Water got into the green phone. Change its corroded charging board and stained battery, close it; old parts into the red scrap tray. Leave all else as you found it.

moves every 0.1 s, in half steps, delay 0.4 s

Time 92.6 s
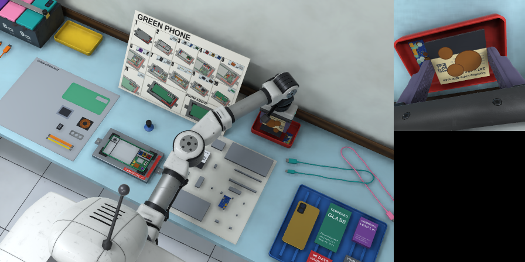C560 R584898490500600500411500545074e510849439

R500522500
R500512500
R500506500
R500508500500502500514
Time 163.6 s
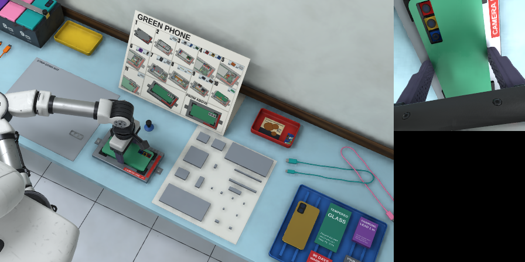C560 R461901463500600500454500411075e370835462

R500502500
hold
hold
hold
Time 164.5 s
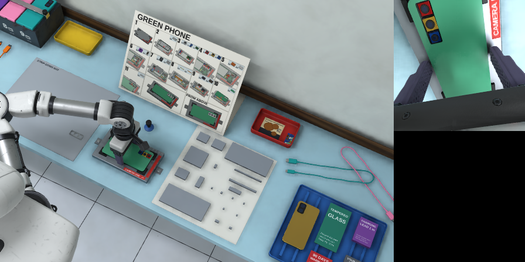C560 R461902463500600500454500411081e370836462

hold
R500498500500500500469
hold
hold
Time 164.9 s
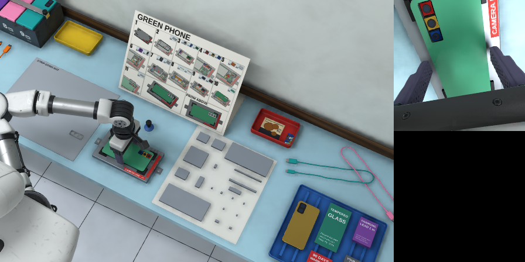C560 R461900463500600500454500411081e370835462

hold
hold
hold
hold
hold
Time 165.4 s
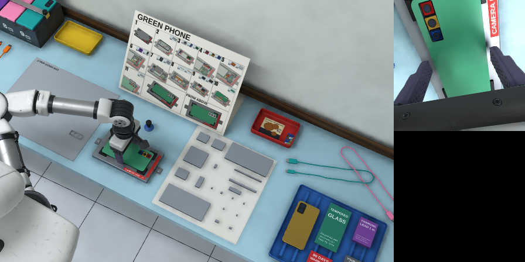C560 R461900463500600500454500411074e370835462

R500504498
R500508498
R500510500
R500510500
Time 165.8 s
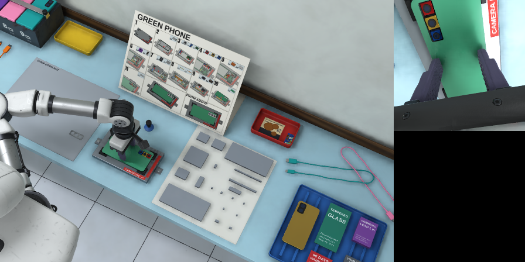C560 R461900463500600500454500411050e370835462

R502508500
hold
hold
hold
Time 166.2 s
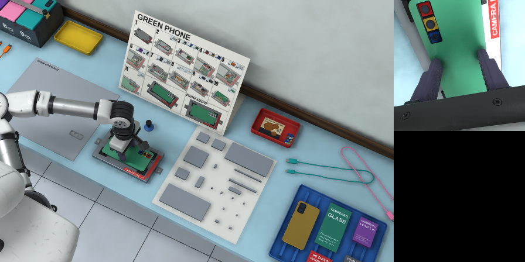C560 R461901463500600500454500411050e370836462

R500492500
R498480502
R485474506
R468478514500500500480
R444486524
R425492532
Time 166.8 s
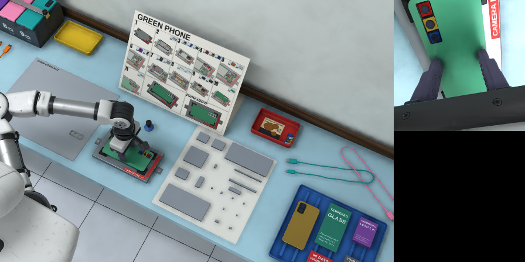C560 R461900463500600500454500411050e370835461

R410496538
R403498541
R403502541
R404506539
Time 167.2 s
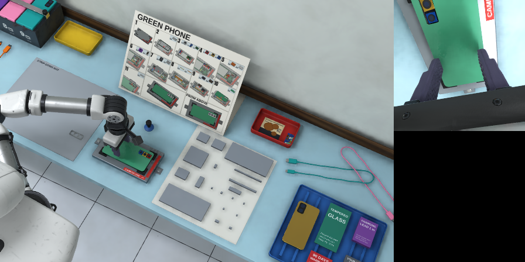C560 R452896467500600500454500411049e359835456

R408510537
R416516535500502500500
R442524526
R468528514
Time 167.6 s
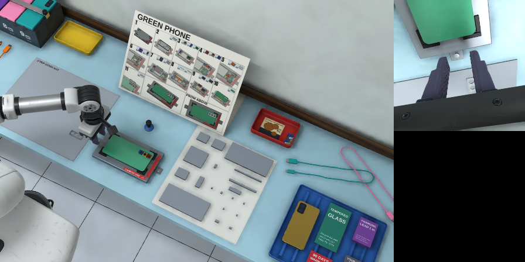C560 R429896477500600500454500411030e344838445

R489522507
R498512502
hold
hold
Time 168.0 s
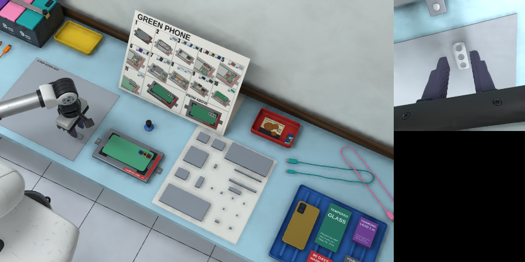C560 R417900482501600500453500412030e336843439

hold
R500512500502500500497
R498522500
R498522500500498500500
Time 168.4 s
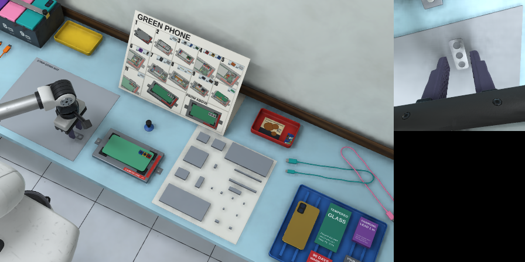C560 R416902482500600500453500412030e336843439

R500516500
R502510500
R500506500
R500504500
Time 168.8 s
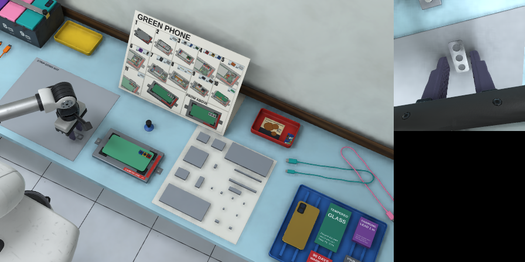C560 R416906482500600501454501411027e335845439

R500502500500500500497
hold
R500504502500500500497
hold
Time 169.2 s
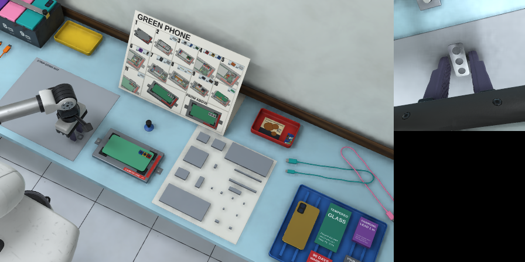C560 R416907482500600500454500411024e335846439

R500502500500500500497
hold
hold
hold
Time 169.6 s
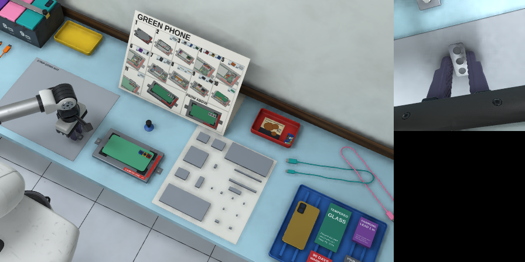C560 R416907482500600500454500411020e336845439

R500494500
R500482500
R506468499
R517460494
R547462484
R576468475
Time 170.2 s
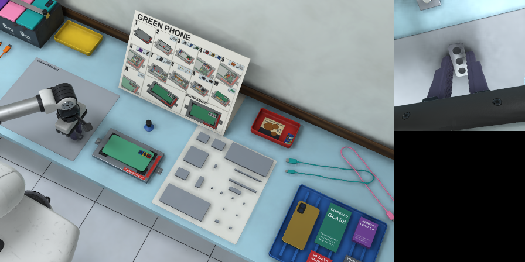C560 R416904482500600501454500411020e336845439

R594480467
R602488466
R604494464
R604496464
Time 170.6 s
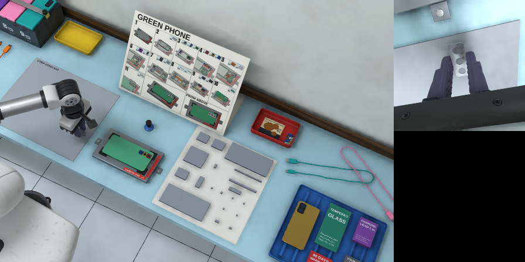C560 R428897478500600501454500411020e341840443

R604498464
R604502466
R600504466
R591506469498500500500
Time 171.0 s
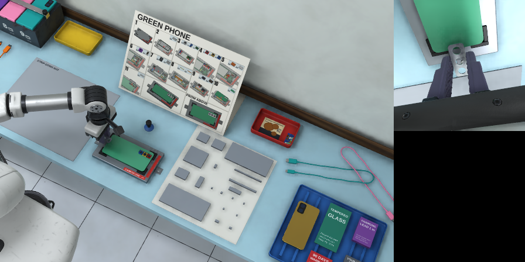C560 R447896471500600501454500411020e358836455

R570510476
R547514484500500500500
R523512493
R508508497
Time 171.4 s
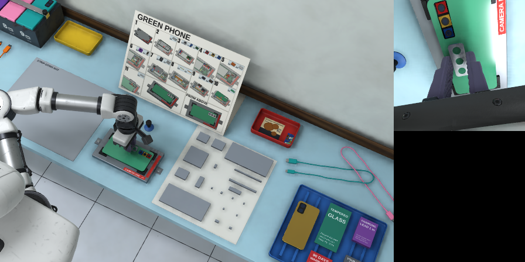C560 R470897463500600500454500411020e377834464

hold
hold
hold
R502500498500500500490
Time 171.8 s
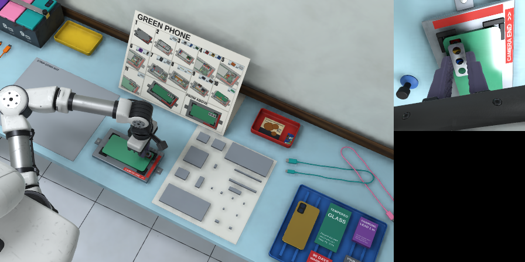C560 R475899462500600500454500411020e384834466

R507502497
R504504499
R502506500
R500508500
R500510500
hold
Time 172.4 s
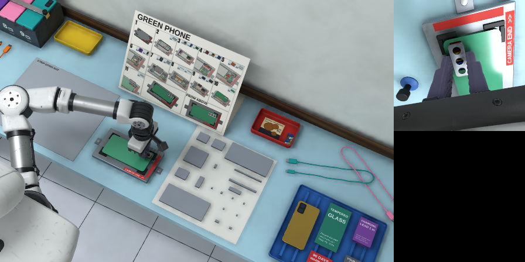C560 R476899462500600500454500411020e385834466

R500504500500500500515
R500502500500500500506
hold
hold
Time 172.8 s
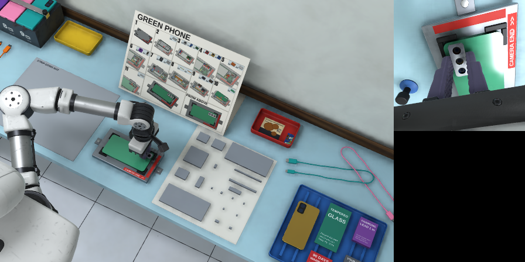C560 R476901462500600500454500411019e385835466

hold
hold
R500500500
R500494500
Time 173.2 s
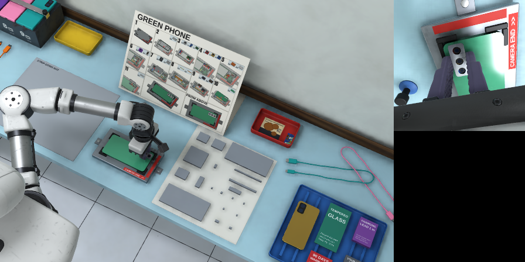C560 R476901462500600500454500411023e385835467

R500488500
R500488500
R498494500
R498498500
hold
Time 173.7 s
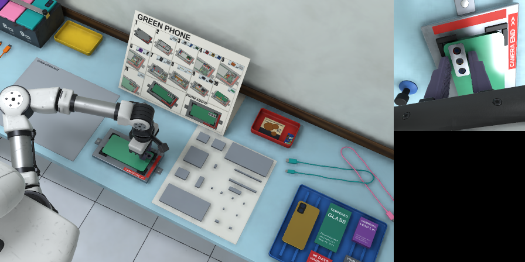C560 R476900462500600500454500411025e385835466

R500500500500500500475
hold
hold
hold
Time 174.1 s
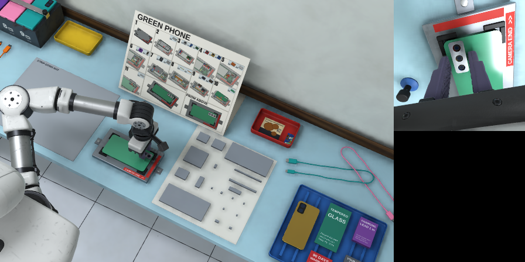C560 R475899462500600500454500411025e385834466

hold
hold
hold
R500504500
R500510500
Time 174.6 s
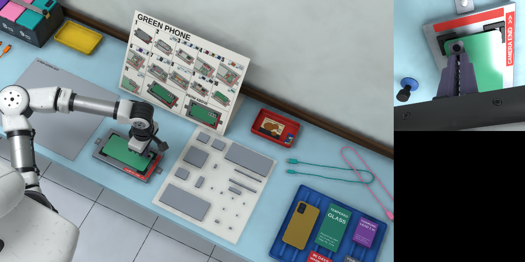C560 R475899462500600500454500411000e385834466

R500512500
R500508500
R500504500
hold
hold
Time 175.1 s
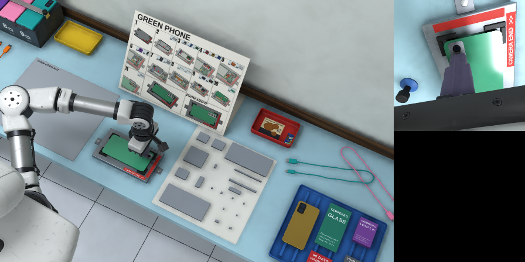C560 R475900462500600500454500411000e385835466

R500492500
R500478500
R500464500
R498454498500500500540
R495440491500500500540e493482493
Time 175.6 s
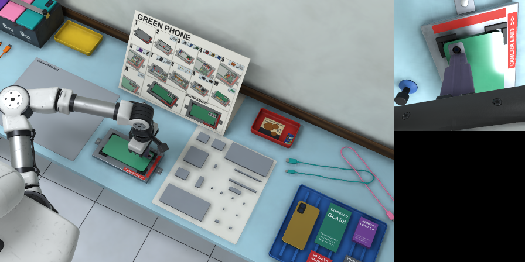C560 R476900462500600500454500411000e385835466

R492430485500500500540e492500499
R491438480500500500540e492500499
R490456482500500500540
R493478489500500500540
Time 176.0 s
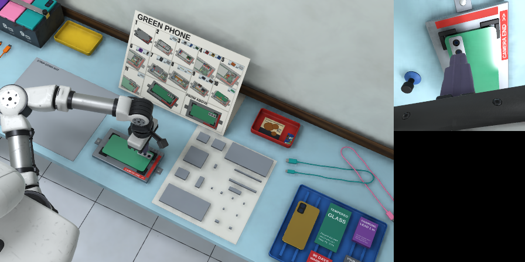C560 R475891461500600500454500411000e384831465

R497492495500500500540
R500500500500500502540
R500500500500500502540
R500502500500500500533
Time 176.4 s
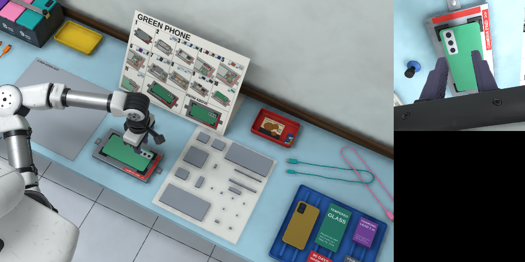C560 R473880457500600500454501411055e382830464

hold
R500500500
hold
hold
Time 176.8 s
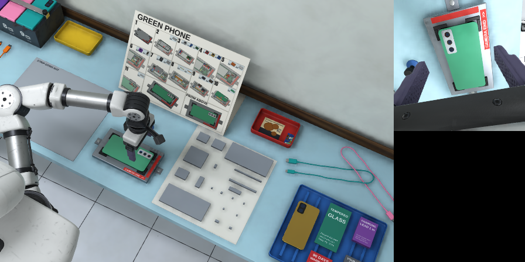C560 R473881457500600500454500411106e383830464

hold
hold
hold
hold
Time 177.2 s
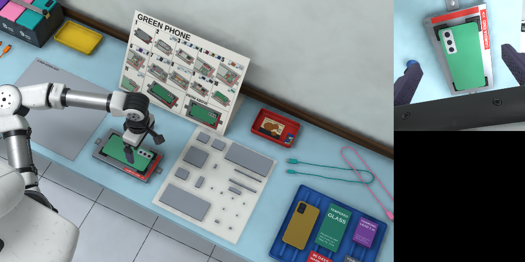C560 R473880457500600500454500411110e383830464

hold
hold
hold
hold
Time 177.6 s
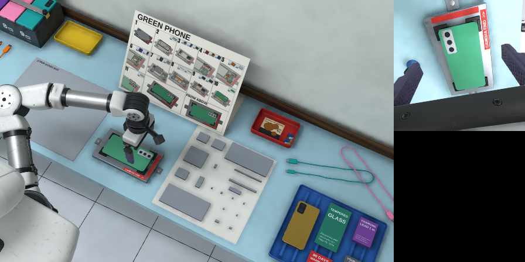C560 R473880457500600500454500411110e383830464

done
